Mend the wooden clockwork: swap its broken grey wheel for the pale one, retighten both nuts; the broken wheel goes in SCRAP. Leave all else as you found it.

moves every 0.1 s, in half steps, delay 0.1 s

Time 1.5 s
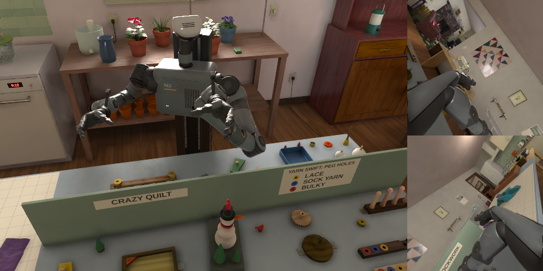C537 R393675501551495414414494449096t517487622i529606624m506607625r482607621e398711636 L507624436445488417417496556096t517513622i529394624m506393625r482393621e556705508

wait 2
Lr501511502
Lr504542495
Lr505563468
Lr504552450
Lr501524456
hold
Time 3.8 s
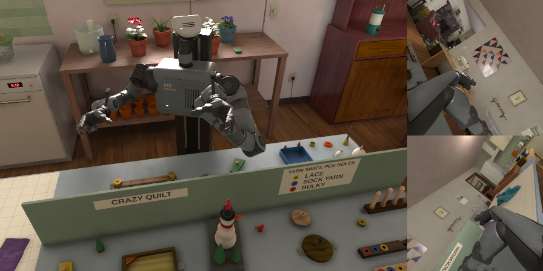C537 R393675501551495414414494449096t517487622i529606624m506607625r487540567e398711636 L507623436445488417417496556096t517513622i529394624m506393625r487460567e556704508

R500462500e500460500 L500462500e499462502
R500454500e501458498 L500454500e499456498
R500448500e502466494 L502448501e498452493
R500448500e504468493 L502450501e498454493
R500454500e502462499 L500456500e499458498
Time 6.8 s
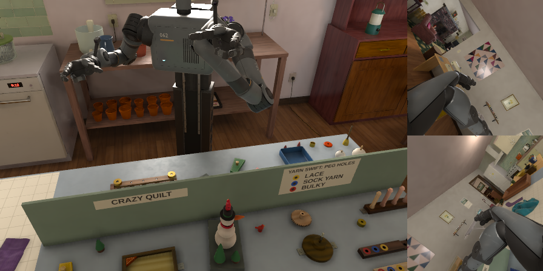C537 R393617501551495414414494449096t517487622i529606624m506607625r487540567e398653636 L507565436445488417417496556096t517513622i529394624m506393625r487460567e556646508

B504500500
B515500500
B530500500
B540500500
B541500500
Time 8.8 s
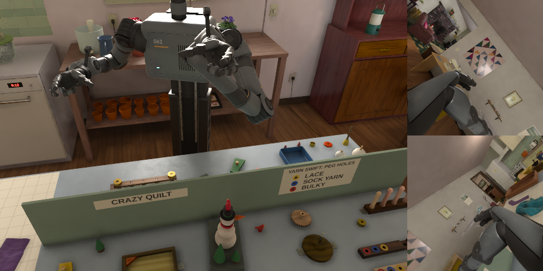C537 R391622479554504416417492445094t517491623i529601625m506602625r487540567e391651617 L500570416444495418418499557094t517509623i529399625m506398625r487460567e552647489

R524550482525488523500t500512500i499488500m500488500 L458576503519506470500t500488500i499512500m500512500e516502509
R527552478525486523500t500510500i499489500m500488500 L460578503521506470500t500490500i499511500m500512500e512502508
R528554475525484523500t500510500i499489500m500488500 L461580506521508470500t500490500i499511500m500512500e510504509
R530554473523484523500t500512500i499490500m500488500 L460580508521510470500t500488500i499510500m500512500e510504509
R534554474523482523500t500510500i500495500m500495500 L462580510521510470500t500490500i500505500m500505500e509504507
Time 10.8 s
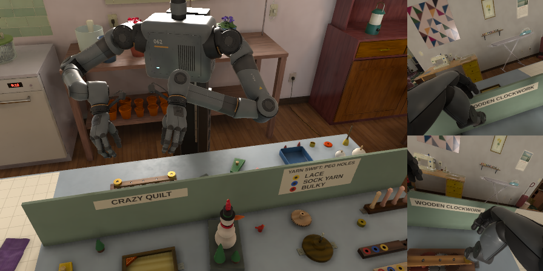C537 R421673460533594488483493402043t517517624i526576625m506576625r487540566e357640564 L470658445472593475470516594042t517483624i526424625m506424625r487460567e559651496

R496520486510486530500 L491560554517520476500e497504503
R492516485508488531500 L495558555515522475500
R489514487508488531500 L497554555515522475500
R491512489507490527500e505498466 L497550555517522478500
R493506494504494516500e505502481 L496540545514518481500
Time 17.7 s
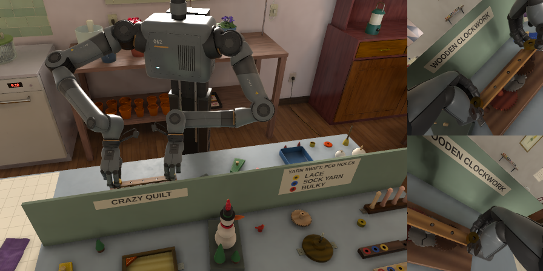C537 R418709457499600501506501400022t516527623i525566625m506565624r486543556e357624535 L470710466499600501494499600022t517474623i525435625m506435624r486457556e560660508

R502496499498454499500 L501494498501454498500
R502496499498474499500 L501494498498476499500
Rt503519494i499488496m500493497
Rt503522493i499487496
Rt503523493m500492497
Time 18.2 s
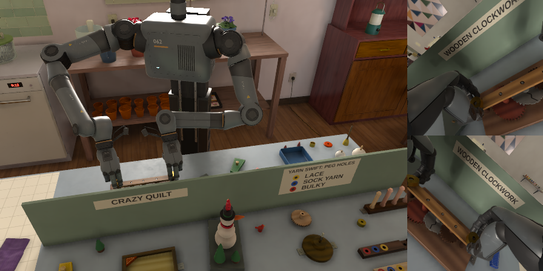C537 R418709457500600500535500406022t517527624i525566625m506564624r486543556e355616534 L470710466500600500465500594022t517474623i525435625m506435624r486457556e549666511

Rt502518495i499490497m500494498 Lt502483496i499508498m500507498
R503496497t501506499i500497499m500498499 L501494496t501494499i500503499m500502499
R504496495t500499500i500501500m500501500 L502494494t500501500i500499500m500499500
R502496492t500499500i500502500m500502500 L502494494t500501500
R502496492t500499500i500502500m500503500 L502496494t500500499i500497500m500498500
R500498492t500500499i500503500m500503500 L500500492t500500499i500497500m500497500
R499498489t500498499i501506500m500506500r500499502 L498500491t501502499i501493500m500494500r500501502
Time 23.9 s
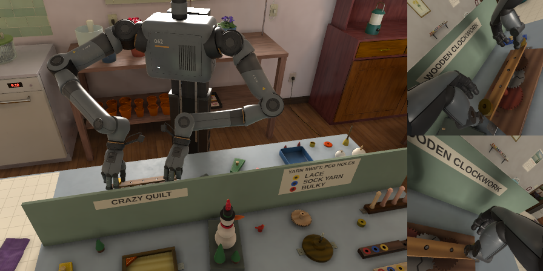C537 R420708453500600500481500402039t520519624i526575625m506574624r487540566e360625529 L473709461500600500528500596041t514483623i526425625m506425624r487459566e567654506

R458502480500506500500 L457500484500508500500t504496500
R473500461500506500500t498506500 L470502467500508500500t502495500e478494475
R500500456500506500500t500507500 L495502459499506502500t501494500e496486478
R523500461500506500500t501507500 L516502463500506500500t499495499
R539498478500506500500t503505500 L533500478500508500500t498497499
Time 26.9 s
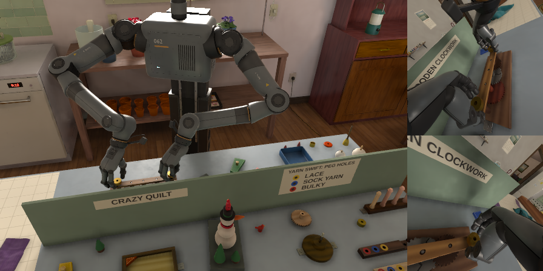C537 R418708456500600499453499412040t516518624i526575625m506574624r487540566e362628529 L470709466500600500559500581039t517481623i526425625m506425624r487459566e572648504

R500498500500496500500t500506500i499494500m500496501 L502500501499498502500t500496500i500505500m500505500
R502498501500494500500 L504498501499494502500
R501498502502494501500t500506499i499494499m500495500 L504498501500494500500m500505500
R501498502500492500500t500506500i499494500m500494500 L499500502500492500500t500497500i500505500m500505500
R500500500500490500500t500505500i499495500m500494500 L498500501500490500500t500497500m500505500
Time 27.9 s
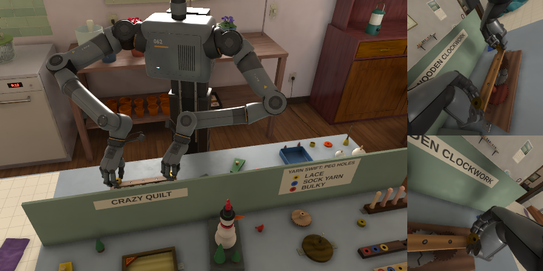C537 R418708457500600500470500405024t517526624i525566625m506567625r487540566e359625530 L471709466499600500543500590025t517477624i525435625m506435625r487459566e570651506

R498498499500468500500i499492498m500492497r500500497 L500500500501468498500t501483496i500506498m500506497
R499498498500470500500t501515496r500500497 L500498500501470498500t501485496i499507498r500500497
R499500498500482500500r500500497 L500498500500482500500t501485496i499508498m500508497r500500497
Rr500500497
Lr500500497
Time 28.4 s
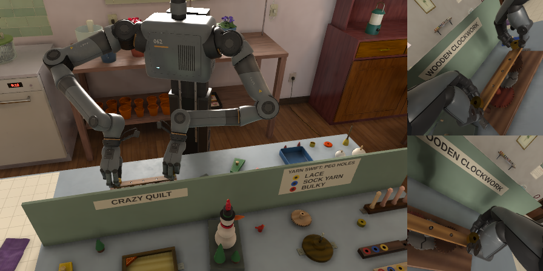C537 R418708457500600500495500400023t517527623i525565624m506566624r487540561e357620532 L471709466500600500519500598023t517474623i525435624m506435624r487459562e564658509

Rr500501497 L500500500500500500500
R498498499500498500500 L500500500500498500500r500499497
R500498500500484500500 L500498500500484500500
R501496498500472500500r500501499 L501496498500470500500
R499494498498470499500 L501494498500468500500r500499498e472518503
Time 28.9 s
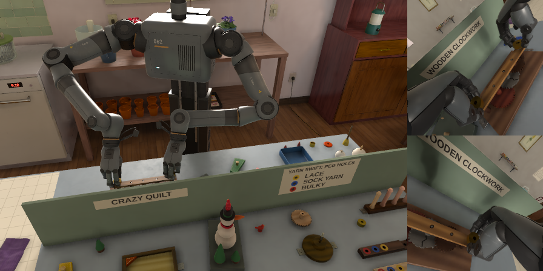C537 R418708457500600500500500400023t517527623i525565624m506566624r487541557e357619533 L471709466499600500514500599022t517474623i525435624m506435624r487458558e563659510

R499490498498472499500 L500490500500474500500
R501488498500484500500 L500490500501484498500
R501488498 L500492500
L500494500
R500498500501500498500
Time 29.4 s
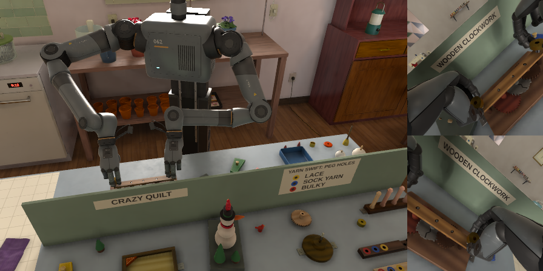C537 R418706456500600500519500402023t517527623i525565625m506566624r487542557e355615533 L471707466500600500494500600022t517474623i525435624m506435624r486458556e557662510

hold
hold
R501500502
hold
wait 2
R500482500 L500482500
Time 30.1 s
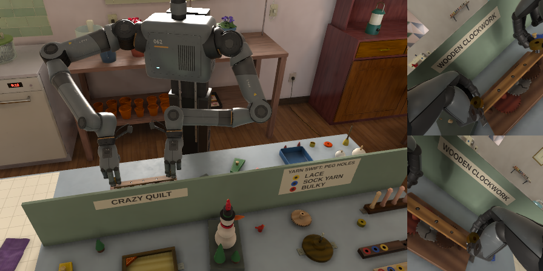C537 R418705457500600500519500402023t517527623i525565625m506566624r487542557e355615534 L471706466500600500495500600022t517474623i525435624m506435624r486458556e557662510

R495468503 L503468505
R463478513500506500500 L513466528
R430498526500512500500 L524478556
R416522533500514500500t500515496m500493498r500501500 L529506576e538498535
R416542533500514500500 L533532584e542496543
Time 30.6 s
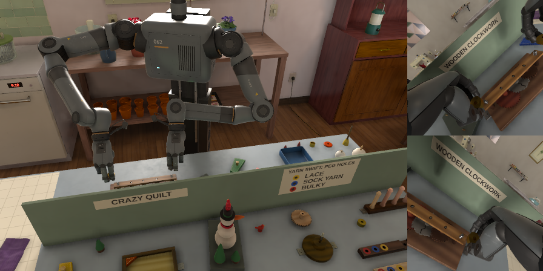C537 R410702459500600500515500401023t517527623i525565625m506566624r487542557e352610539 L473700472500600500495500600022t517474623i525435624m506435624r486458556e560662513

R428566526500512500500 L532550579500502500500e540498549
R445580518499510502500 L531558575e537498548
R466574511499508502500 L530562573e533496545
R482560505 L527562568e526496540
R493542504 L520558549e515498529
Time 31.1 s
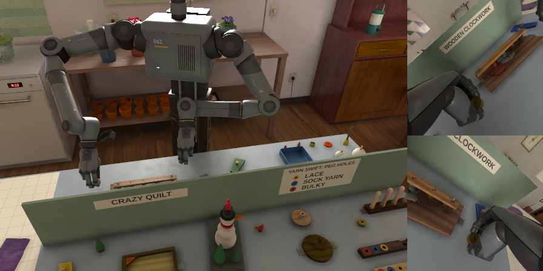C537 R393719466500600500504500400023t515527623i525565625m506567625r486543557e351615546 L482714494500600500496500600022t517474623i525435624m506435624r486458556e571661525

R499526502 L510552525e506502516
L504538509
R498504499 L499524502
L499512498
hold
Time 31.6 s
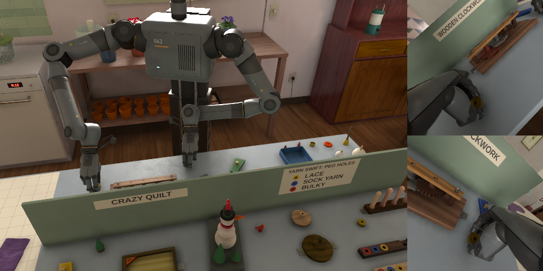C537 R393725466500600499504499400023t515527623i525565624m506567624r486543557e352619545 L485726501500600500496500600022t517474623i525435624m506435624r486458556e572662530

hold
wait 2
Rt503516496 L499500498499500502500
hold
Lt503485496
L501500498
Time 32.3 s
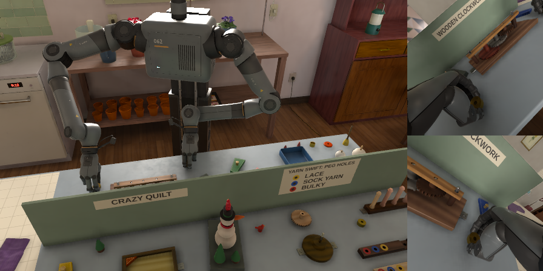C537 R393725466500600499504499400023t516527623i525565624m506566624r486543557e352619545 L485726501499600500496500600022t517474623i525435624m506435624r486458556e572662530

hold
hold
R500502500t501508498i500497499m500496499 Lt500492499i500504500m500504499
Rt500501500i500499500m500499500 L500498500t499500500i500501500m500500501
Rt500499500i500501500m500501500 Lt500501500i500499500m500499500
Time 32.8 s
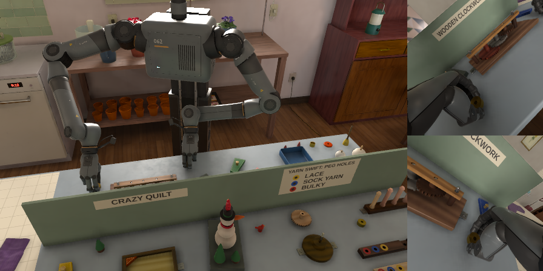C537 R393725466500600499504499400023t516527623i525565624m506567624r486543557e352619545 L485726501499600500496500600023t518474623i525435625m506435624r486458556e572661530

R500500500t500499500i500502500m500502500 Lt500501499i500498499m500498499
Rt500498500i500503500m500503500 L500498500t501501499i500498499m500498499
R498498499t500498500i500503500m500503500 L500496500t500502500i500497500m500497500
R500484500t500496500i500505500m500504500r500499504 L501486498t500504500i500496500m500497500
R502466501t501497500r500499505 L501472496t500502500i500496500m500495500r500501503
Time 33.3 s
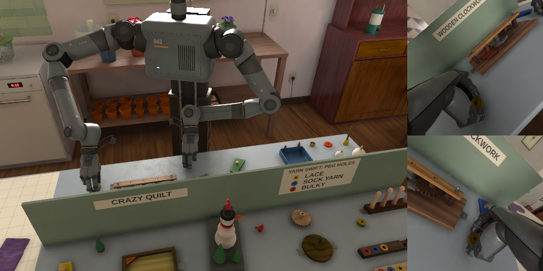C537 R392725466500600500504500400029t516524623i525568625m506570625r486543557e352619545 L485726501499600500496500600028t518477623i525432624m506432624r486458556e572661530

R515442500496498501500r500499505 L503456488496500501500t500501500i500497500r500501505
R531424500491496502500r500499505 L507444475488500505500r500500506e516482486
R554424498487494503500i500501500r500499505 L508446455481502509500r500501506
R575434498485494502500r500499504 L512456441475502514500t499500500r500501505
R590452496489492501500 L512462433471502515500
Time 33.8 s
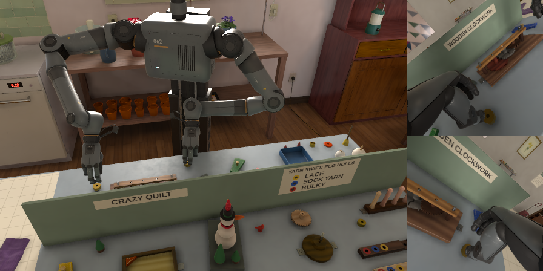C537 R399709466499600493507493400035t517521623i526572625m506573625r487541564e350612549 L486714494496600492497508600035t518479623i526428624m506428624r487459563e576658527

R597468494496490499500 L512464433471502515500i500499500
R602488493499488498500 L513468431471502515500r500500501e526466482
R604504492501488498500 L512472435473502515500e520468481
R602512491509490498500 L510480449478502511500
R596518491515490500500 L508488465486500506500
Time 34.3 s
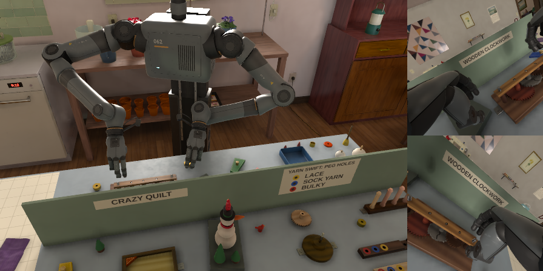C537 R426702464500599488516488402036t517521623i526573625m506573625r487540567e354620540 L488704475482592466496533594035t517480623i526427624m506427624r487459566e583649523

R576532494514492502500 L503494480493500504500
R553544496512494501500
R527544499508496500500
R506534500
R499518502
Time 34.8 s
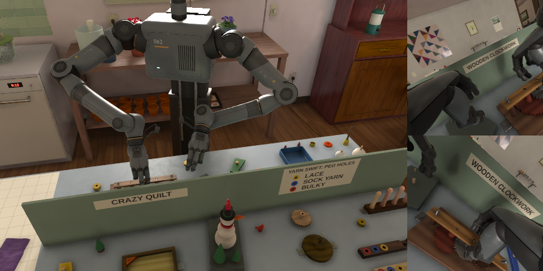C537 R444711463500600500522500403036t517521623i526573625m506573625r487540567e364630526 L489702470479589460496540592036t517480623i526427624m506427624r487459566e584647522

hold
R500500500
hold
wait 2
L499500502
hold
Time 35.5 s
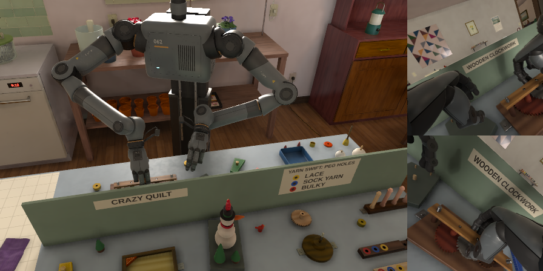C537 R444714463500600500522500403036t517521623i526573625m506573625r487540567e365631526 L489702470479589461495539592036t517480623i526427624m506427624r487459566e584647522

L501498502
hold
L500500500
hold
Rt500505500i500495500m500495500
hold
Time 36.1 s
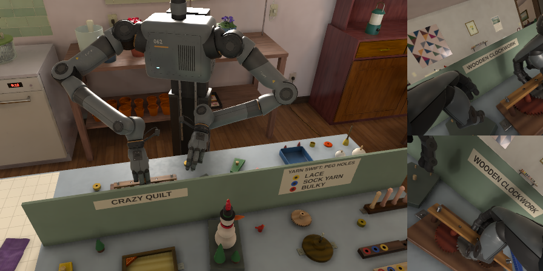C537 R444714463500600500522500403036t517521623i526573625m506573625r487540567e365631526 L489702470479589461495539592036t517480623i526427624m506427624r487459566e584647522

Rm500495500
Rt500504500i500495500m500495500
Rt500504500m500495500
Ri500499500m500500499
Rt500500499i500499500m500498499
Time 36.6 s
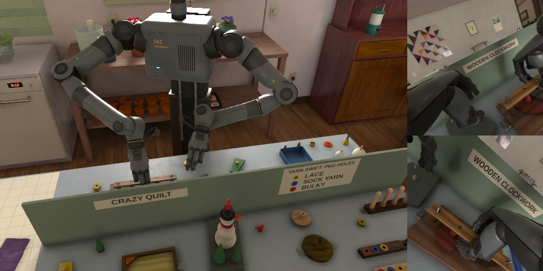C537 R444713463500600500522500403023t517527624i525567625m506566625r487540567e365631526 L489702470479589461495539592036t517480623i526427624m506427624r487459566e584647522

Rt501508498i500495499m500494498r500500499
Rt502517495i499490497m500490497r500500497
Rt502522493i499487496m500488495
Rr500500497
Rm500488495r500500497
Rm500488496r500500497
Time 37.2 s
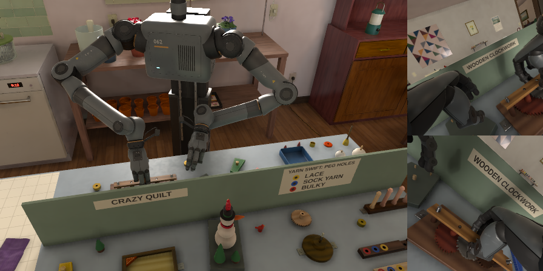C537 R444714463500600500522500403020t517529623i525565624m506565624r487540563e365631526 L489702470479589461495539592036t517480623i526427624m506427624r487459566e584647522

Rr500500497
Rr500500497
R500498500 Li500499500
R501496498r500501498 Lt500496500i500501500m500502500
R501490498 Lt500499500
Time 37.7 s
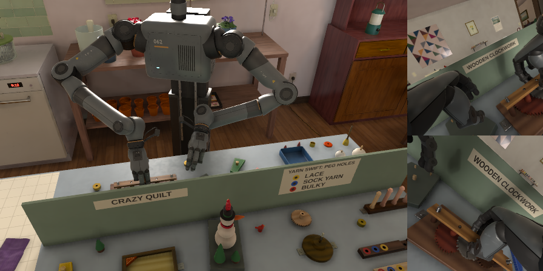C537 R444714463500600500522500403020t517529623i525565624m506565625r487541559e365631526 L489702470479589461495539592036t517480623i526427624m506427624r487459566e584647522

R501480498 Lt500498500i500501500m500501500
R500468500r500501499 Lt501493499i500504500m500504499r500500498
R500458500 Lt500501500i500499500m500500501r500500501
R489450495496502499500 Lt500496500i500502500m500503500r500500499
R466448487488506499500 L500496500t500503501i500500501m500499500r500500501
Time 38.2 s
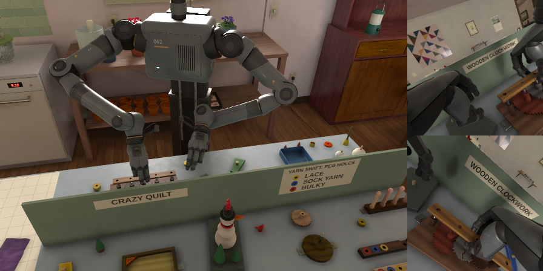C537 R444707462500600500522500403020t517529623i525565624m506565625r487542557e363628526 L489702470479589461496539592027t517474623i526430624m506431624r487459566e584647522

R446458479480508499500 L492496500i500501500m500499500
R431476472472510496500 L476496496
R437492474472510496500 L467496493
R455496481480506499500 L465494492501500502500
R471498486486504498500e491524539 L467494493
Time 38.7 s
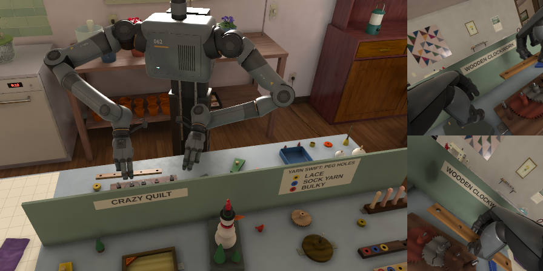C537 R430698456502598480515480403020t517529623i525565624m506565625r487542557e356622536 L485701469479589460495539592030t517477624i526430624m506430625r487459566e581650521

R477496487488504499500e500560560 L471494492e476516483
R482498489488504499500e516602585 L471492494502502501500
R464498486486506498500e538626610 L460492493504502501500
R435498480481508501500e559628622 L439496487507500498500
R418496473475510501500e567602604 L422498482512500495500
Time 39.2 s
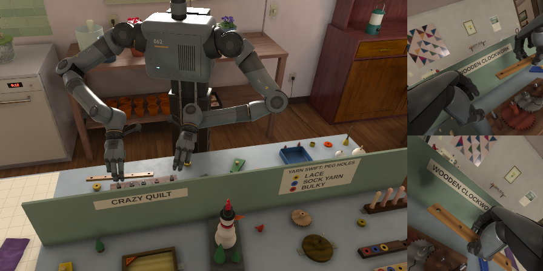C537 R423697451503595468511468406020t517529623i525565624m506565625r487542557e359642554 L476700467477590463495537593030t517477624i526430624m506430625r487459566e574655517

R412496467475512501500e550560566 L408504479521502493500
R409494460479512502500e527528530 L403512475528502489500
R410490456485512502500 L401516475529502485500
R410490456492514500500 L403516477528502483500
R414488458496514499500 L406518480526502482500e382496463
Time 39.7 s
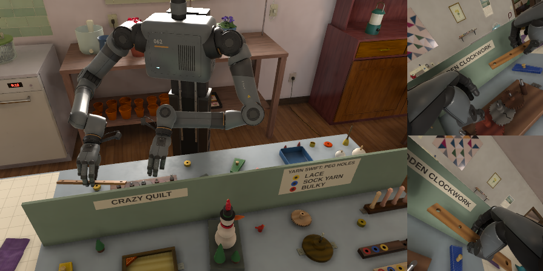C537 R399695441497587451502451413020t517529623i525565624m506565625r487542557e368655569 L451702461485597482498518598031t517477624i526430624m506430625r487459566e547664507

R419488461498514499500 L414522482522502481500e389486467
R438490468498510499500 L437520487514502485500
R460494481498506499500 L463516492508500492500
R482494491 L483508495503500497500
L494502498501500498500
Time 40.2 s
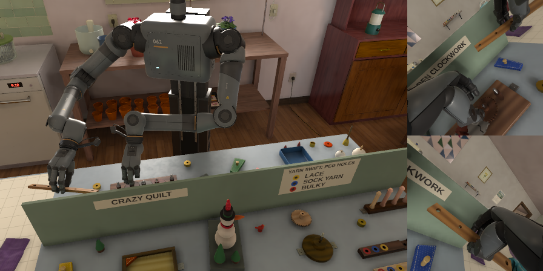C537 R380692432493586450493449414020t517529623i525565624m506565625r487542557e364651563 L432708457499600500500500600031t517477624i526430624m506430625r487459566e521662501

R502498501500502500500
hold
hold
L502508501
L504518501
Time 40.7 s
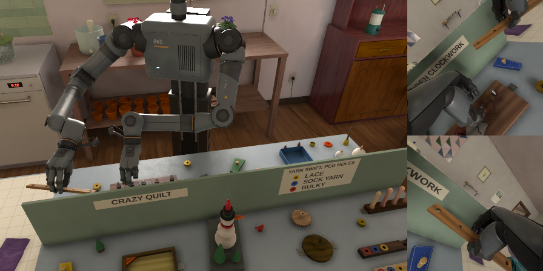C537 R379692431493586450492449414020t517529623i525565624m506565625r487542557e365651563 L431708457500600500500500600031t517477624i526430624m506430625r487459566e520662501

L504526501
L502530501
L500528500
L500520500
L500510500
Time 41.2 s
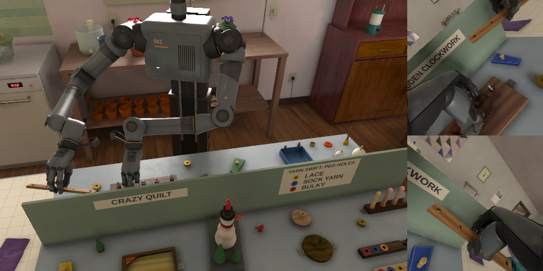C537 R379692431492586450492449414020t517529623i525565624m506565625r487542557e365651563 L432715457500600500500500600031t517477624i526430624m506430625r487459566e520663502

hold
hold
Lt500497500i500502500m500503500
Lt500495500i500504500m500505500
Lm500505500
Lt500496500i500504500m500505500
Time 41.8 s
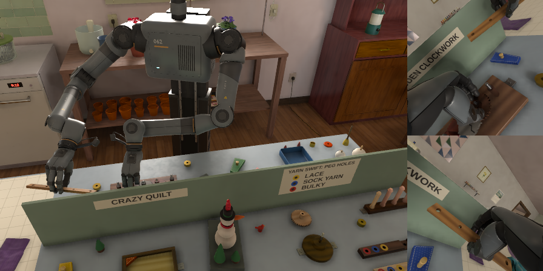C537 R379692431492586450492449414020t517529623i525565624m506565625r487542557e365651563 L432716457500600500500500600026t517475624i525431624m506432625r487459566e520663502

Lt500496500i500504500m500505500
Li500504500m500505500
Lt499496500i500504500m500505500
Lt499500500i500504500m500505500
Li500504500m500505500
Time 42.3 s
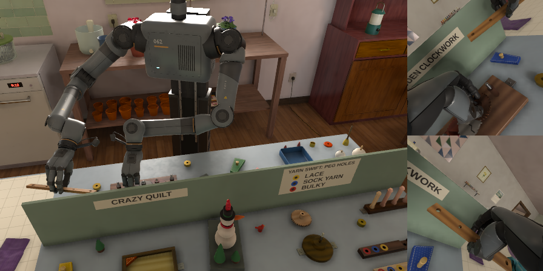C537 R379692431492586450492449414020t517529623i525565624m506565625r487542557e365651563 L432716457500600500500500600014t517470624i525438624m506440625r487459566e520663502

Lt500501500i500504500m500500499
Li500504500
Lt500497499i500500499m500502499
Lt501490498i500502499m500506499r500500499
Lt501488497i500504498m500507498r500500497
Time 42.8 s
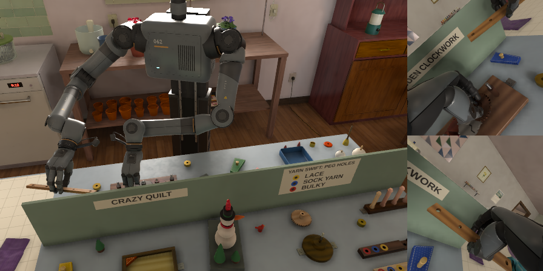C537 R379692431492586450492449414020t517529623i525565624m506565625r487542557e365651563 L432716457500600500500500600013t517471624i525441625m506441624r487459566e520663502

Lt501487497i500506499
Lt501488496i500506498m500507497r500500497
Lr500500497
hold
Lr500500497
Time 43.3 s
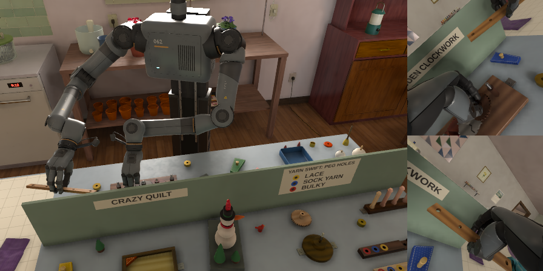C537 R379692431492586450492449414020t517529623i525565624m506565625r487542557e365651563 L432716457500600500500500600009t517468623i525442624m506443624r487459562e520663502

L500496500
L500482500r500500497
L500462500
L502434501e504490485
L500418508t500488497r500499499e503488482
